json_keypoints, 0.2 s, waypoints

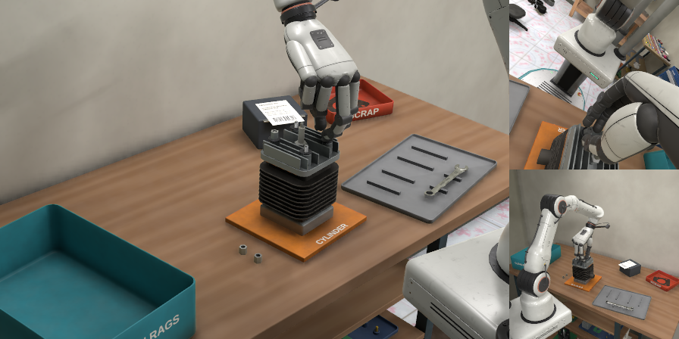R 484 140 213, 1 2 -100, -100 -7 -1, 12, tips 21 50 176, 33 82 178, 9 83 179, -14 60 80, -31 59 72. Base. Camera -661 964 904, 75 -44 -49, -49 -87 2
{"arm": {"points": [482.6, 138.4, 332.6, 499.9, 141.3, 212.9, 468.1, 139.1, 212.5], "thumb": [20.9, 49.8, 176.5], "index": [33.4, 82.5, 178.0], "middle": [8.7, 83.5, 178.5], "ring": [-14.3, 60.0, 79.6], "little": [-31.1, 59.1, 72.2]}, "base": [0.0, 0.0, 0.000]}

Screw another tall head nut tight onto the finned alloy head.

{"arm": {"points": [482.8, 141.5, 332.7, 497.5, 150.2, 212.8, 469.7, 134.4, 212.5], "thumb": [21.0, 49.6, 176.5], "index": [34.2, 81.9, 178.0], "middle": [8.8, 83.1, 178.6], "ring": [-14.3, 59.0, 81.6], "little": [-31.1, 58.1, 74.2]}, "base": [-0.1, 0.0, 0.000]}
